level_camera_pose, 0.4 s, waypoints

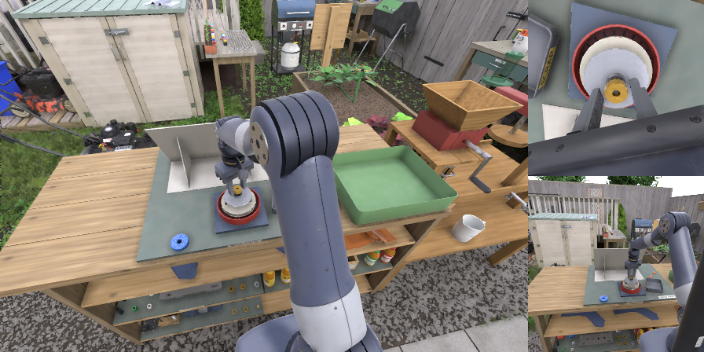R -88 563 520, 0 100 0, -76 0 -65, 38. Base. Camera 690, 0 70 72, 100 0 0
R478641380500600500424500435038 B500500500

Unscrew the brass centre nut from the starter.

R478641380500600500421500439000
